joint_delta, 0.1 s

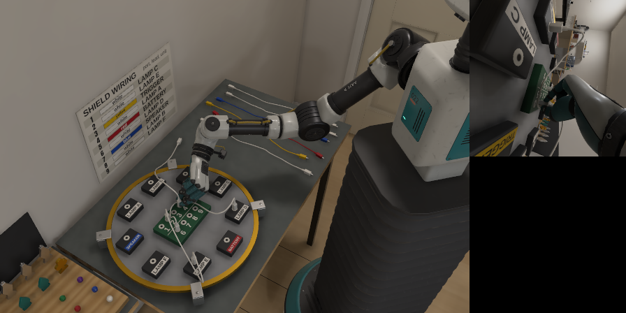R joints 32 12 65 68 -71 -137, 628 -177 81, 78 23 -58, -27 96 1, 0, tips 15 38 124, 16 58 126, 7 45 63, -10 43 56, -22 42 51. Torso joints 434. Base. Camera 661 668 1142, -16 -67 -72, -97 23 0

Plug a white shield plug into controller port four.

R510499473498503488500t507524490i506473487m500500500r500499500l501499501 B500500500
